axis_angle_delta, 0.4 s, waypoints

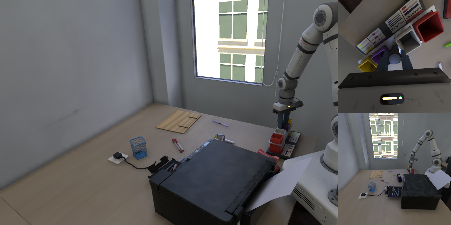R 446 -25 125, 0 1 -100, -15 99 1, 29. Base. Camera -523 786 785, 88 -19 -43, -26 -96 -9

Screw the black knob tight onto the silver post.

position: 0.0 -0.1 0.0; rotation: -0.19 0.03 -0.98 0.3; gripper: 4.4
base: 0.0 0.0 0.0
